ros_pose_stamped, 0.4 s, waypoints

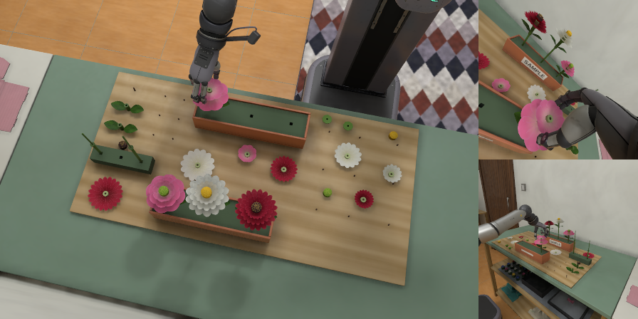R 427 -452 963, 1 0 -100, 97 -26 1, 57, tips 13 5 105, 19 75 105, 5 74 105, -9 35 50. Base. Camera 885 -263 1859, -31 -8 -95, -22 98 -1
pose: {position: {x: 0.4272, y: -0.4517, z: 0.9626}, orientation: {x: 0.794, y: 0.608, z: 0.005, w: 0.004}}
gripper: {position: 0.0574}
thumb: {thumb_x: 0.0126, thumb_y: 0.0046, thumb_z: 0.1047}
index: {index_x: 0.0194, index_y: 0.0746, index_z: 0.1054}
middle: {middle_x: 0.0052, middle_y: 0.0745, middle_z: 0.1053}
ring: {ring_x: -0.0086, ring_y: 0.0345, ring_z: 0.0505}
base: {forward: 0.0000, left: 0.0000, turn_left: 0.000}

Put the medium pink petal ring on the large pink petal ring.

pose: {position: {x: 0.4272, y: -0.4517, z: 0.9606}, orientation: {x: 0.794, y: 0.608, z: 0.006, w: 0.004}}
gripper: {position: 0.0424}
thumb: {thumb_x: 0.0131, thumb_y: 0.0076, thumb_z: 0.1048}
index: {index_x: 0.0204, index_y: 0.0726, index_z: 0.1054}
middle: {middle_x: 0.0052, middle_y: 0.0740, middle_z: 0.1052}
ring: {ring_x: -0.0086, ring_y: 0.0345, ring_z: 0.0504}
